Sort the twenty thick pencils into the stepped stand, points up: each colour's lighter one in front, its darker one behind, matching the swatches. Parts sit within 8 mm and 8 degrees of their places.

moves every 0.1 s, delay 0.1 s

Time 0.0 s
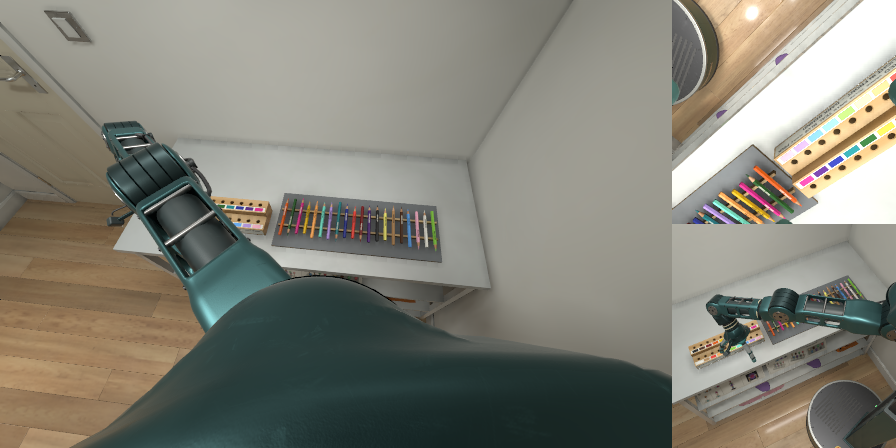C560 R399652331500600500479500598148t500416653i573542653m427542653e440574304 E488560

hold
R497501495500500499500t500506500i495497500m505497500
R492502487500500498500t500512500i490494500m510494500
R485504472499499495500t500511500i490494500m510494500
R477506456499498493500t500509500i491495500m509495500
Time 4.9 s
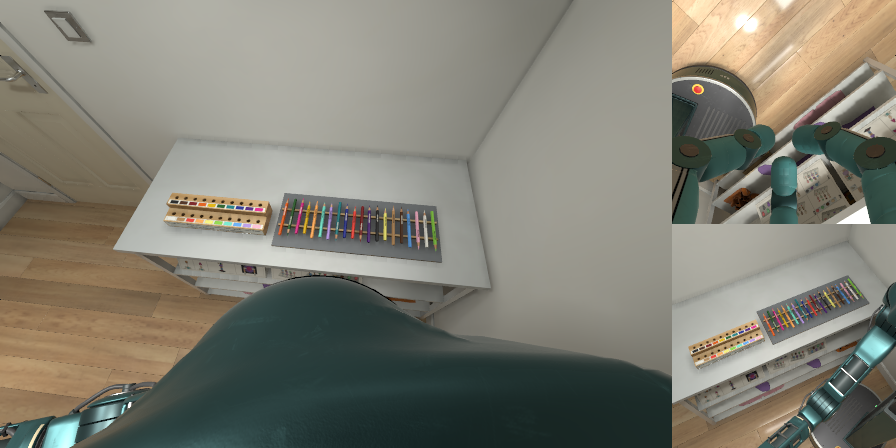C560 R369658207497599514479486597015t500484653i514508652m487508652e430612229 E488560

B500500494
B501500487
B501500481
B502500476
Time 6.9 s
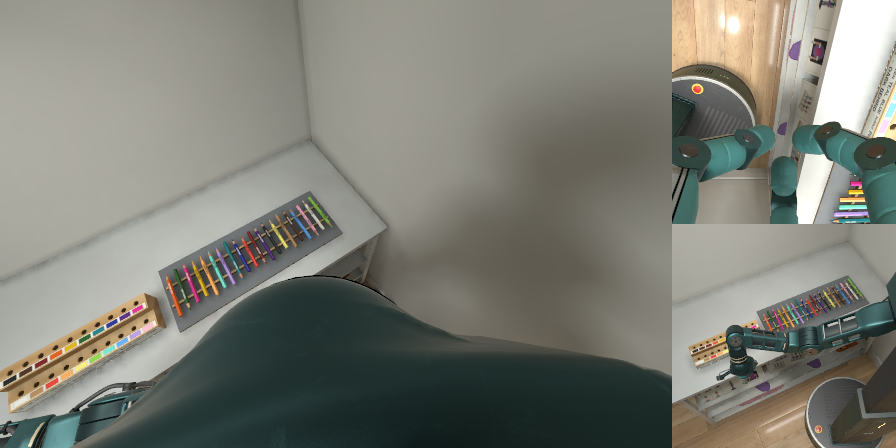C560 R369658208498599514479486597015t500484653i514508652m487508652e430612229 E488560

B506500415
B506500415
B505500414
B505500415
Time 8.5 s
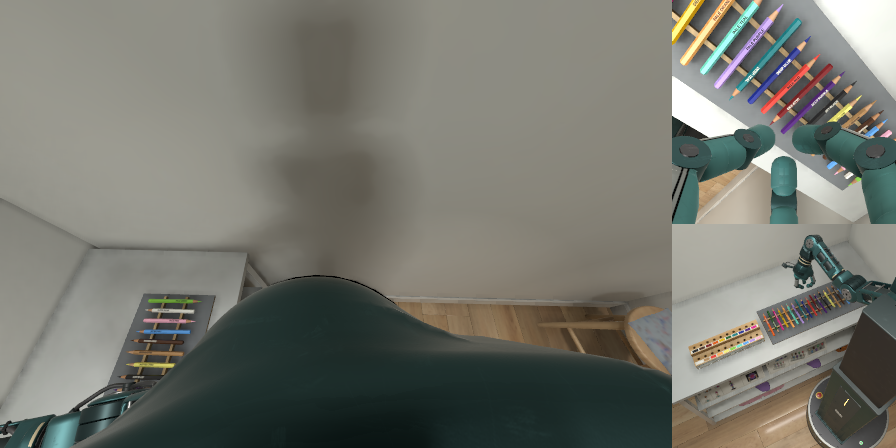C560 R368658208498599514479486597015t500484653i514508652m487508652e430612229 E488560

B503500456
B503500462
B502500467
R501500499 B502500472
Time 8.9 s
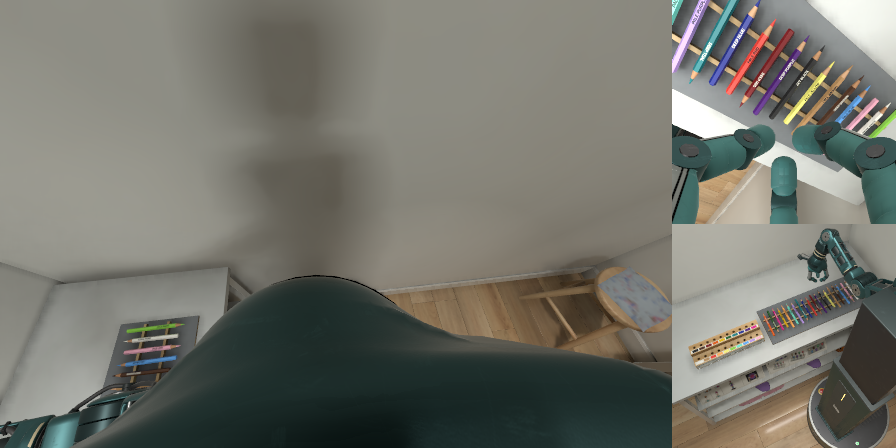C560 R368658207497599514479486597015t500484653i514508652m487508652e430612229 E488560

B502500478
B501500484
R500500499 B501500490
hold
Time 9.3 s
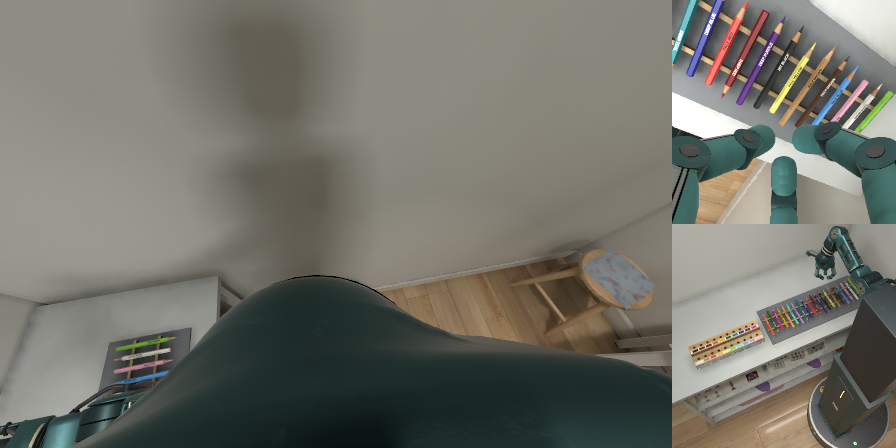C560 R369658207497599514479486597015t500484653i514508652m487508652e430612229 E488560

hold
hold
B500500500 E504500
E519498
E543496
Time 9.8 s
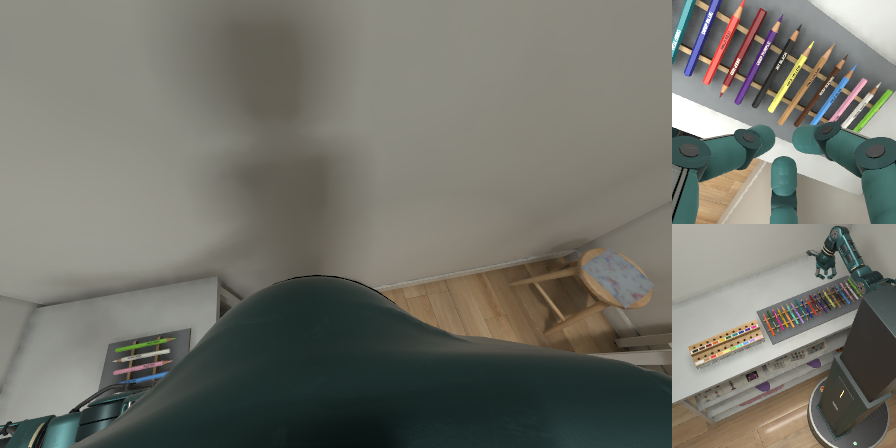C560 R368658210498599514481486597015t500484653i514508652m487508652e430612231 E489560

E573494
E602491
E627489
E646487
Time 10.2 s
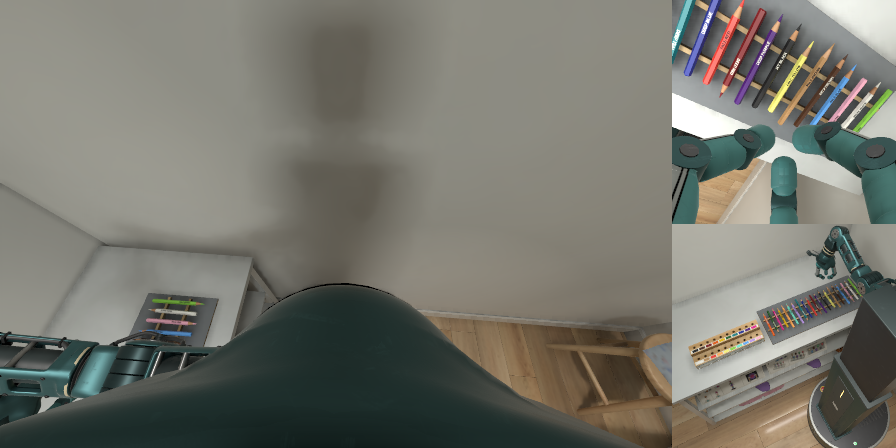C558 R370659262503599514520486597015t500484653i514508652m487508652e435613258 E512558

E658487
E662486
E659486
E648487
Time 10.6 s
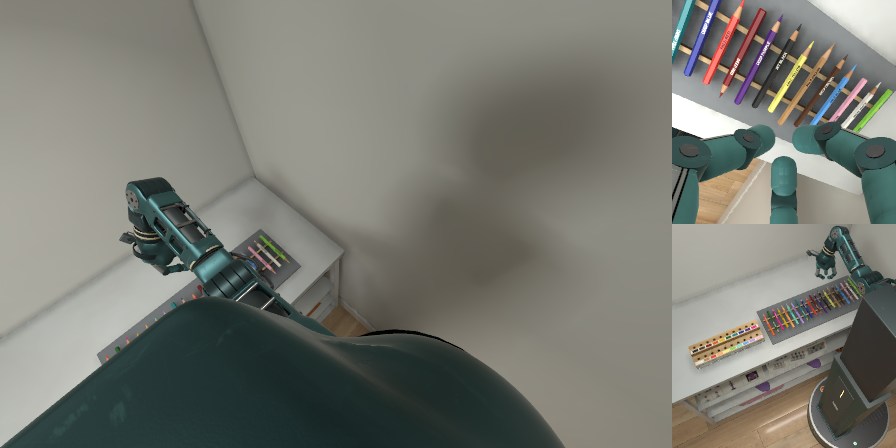C555 R413660331511599509572486568015t500484653i514508652m487508652e463614290 E547555

E630489
E605491
E576494
E544496
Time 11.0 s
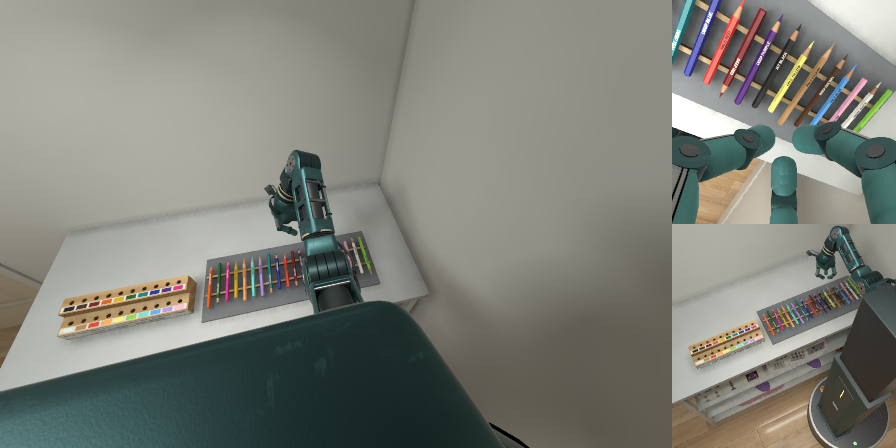C552 R485661363514599502598486516015t500484653i514508652m487508652e504615301 E581552

hold
hold
hold
hold
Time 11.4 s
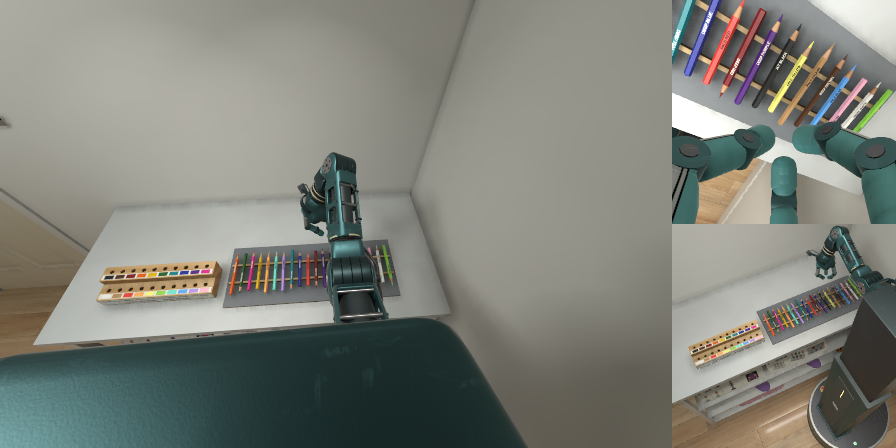C552 R495661364514599501599486509015t500484653i514508652m487508652e509615301 E585552

hold
hold
Rt500491500i494496501m506496501
hold
Ri494497500m506497500
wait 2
